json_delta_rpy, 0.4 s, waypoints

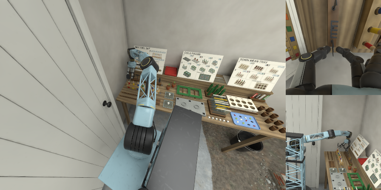R 567 -740 114, -1 7 -100, -20 98 7, 16, tips 0 -21 176, 30 125 157, 0 18 178, -30 124 158. Base. Head -63 49. Camera -24 133 874, 30 -59 -75, -89 -45 0

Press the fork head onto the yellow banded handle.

{"arm": {"position": {"x": 0.7, "y": -0.4, "z": -8.2}, "thumb": {"thumb_x": 0.0, "thumb_y": 0.8, "thumb_z": -0.5}, "index": {"index_x": 0.0, "index_y": -0.8, "index_z": 0.3}, "middle": {"middle_x": 0.0, "middle_y": 0.3, "middle_z": 0.1}, "ring": {"ring_x": 0.0, "ring_y": 0.8, "ring_z": -1.0}}, "base": {"forward": -0.1, "left": 0.0, "turn_left": 0.0}, "head": {"pan": 0.1, "tilt": 0.0}}
